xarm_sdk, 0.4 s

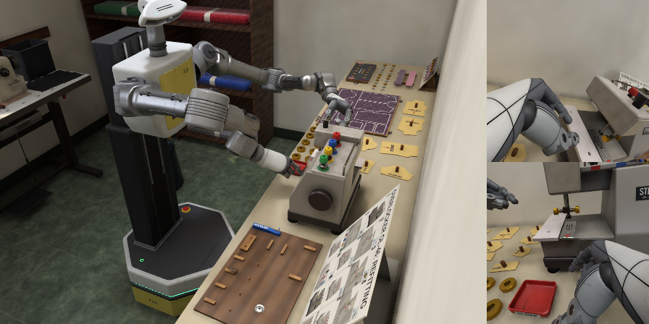R 555 2 50, 13 63 -77, 98 -20 1, 57, tips 10 0 134, 16 101 135, 7 47 80, -11 43 71. L 681 136 180, -5 -88 -48, -100 6 0, 7, tips 16 -34 134, 17 -67 135, 7 -47 80, -11 -43 71. Base. Camera 950 -1158 894, -37 75 -55, 91 42 -4
right.set_servo_cartesian([554.8, 1.6, 49.5, 179.6, -40.0, 78.8])
right.set_gripper_position(469)
right.move_thumb(10.4, 0.4, 134.0)
right.move_index(16.0, 101.1, 135.4)
right.move_middle(6.9, 46.7, 79.8)
right.move_ring(-10.7, 43.4, 70.9)
left.set_servo_cartesian([680.8, 135.6, 179.6, 179.6, -61.3, -92.8])
left.set_gripper_position(60)
left.move_thumb(15.8, -33.8, 134.2)
left.move_index(16.5, -67.3, 135.0)
left.move_middle(6.8, -47.2, 80.1)
left.move_ring(-10.7, -43.5, 71.3)
base.move(0.0, 0.0, 0.0)

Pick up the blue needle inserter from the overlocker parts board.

right.set_servo_cartesian([556.5, -56.3, 58.5, 178.6, -40.2, 62.6])
right.set_gripper_position(302)
right.move_thumb(12.6, 14.9, 134.1)
right.move_index(16.0, 84.8, 135.4)
right.move_middle(6.9, 46.7, 79.9)
left.set_servo_cartesian([703.2, 99.8, 170.7, 179.0, -73.7, -100.7])
left.set_gripper_position(64)
left.move_thumb(16.0, -33.6, 134.3)
left.move_index(16.9, -68.0, 135.0)
left.move_middle(6.6, -47.2, 79.6)
left.move_ring(-10.9, -43.7, 71.0)
